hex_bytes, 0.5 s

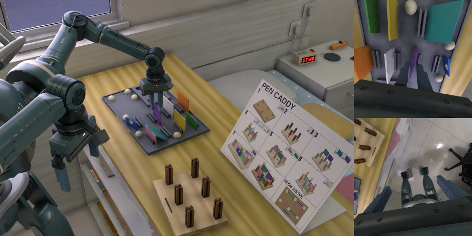R -217 649 663, 0 100 0, -37 0 -93, 110. L -75 900 1268, 0 100 0, -92 0 -40, 20. Base. Camera 980, 0 60 80, 100 -1 0

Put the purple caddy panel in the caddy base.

8008008008008008000007FD7F7888800800800FFF800800800
